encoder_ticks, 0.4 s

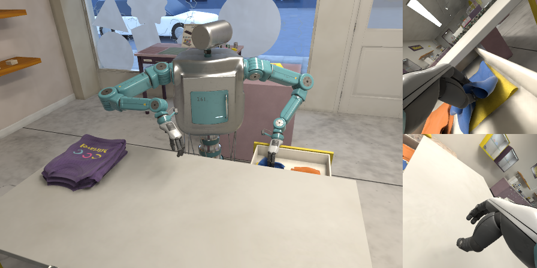R joints 72 61 -74 132 49 -62 44, 445 -169 923, 5 3 -100, 85 52 5, 49, tips 15 15 124, 22 79 125, 5 79 125. L joints -25 72 -27 122 142 23 -89, 321 305 728, 23 -9 -97, -91 35 -24, 0, tips 16 -40 123, 22 -55 124, 4 -55 124. Torso joints 277. Base. Camera 1570 -64 1618, -88 1 -48, 3 100 -4
2868,2744,1202,3554,2604,1344,2549,49,15,15,124,22,79,125,5,79,125,1768,2869,1746,3435,3663,2310,1033,0,16,-40,123,22,-55,124,4,-55,124,277,0,0,2048

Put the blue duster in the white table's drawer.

2868,2744,1202,3554,2604,1344,2549,49,15,16,124,21,79,125,5,79,125,1797,2893,1712,3447,3716,2329,1004,7,15,-34,124,21,-60,126,4,-60,125,277,0,0,2048
